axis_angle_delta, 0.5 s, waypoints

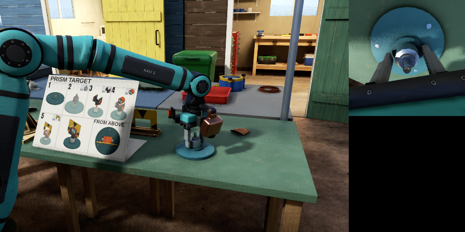R 473 -575 39, -1 0 -100, 72 -69 -1, 58. Base. Camera -471 -686 484, 92 19 -34, 19 -98 -1

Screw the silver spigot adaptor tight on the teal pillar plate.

position: 0.0 0.0 0.1; rotation: 0.00 -0.01 1.00 69.8
base: 0.0 0.0 0.0
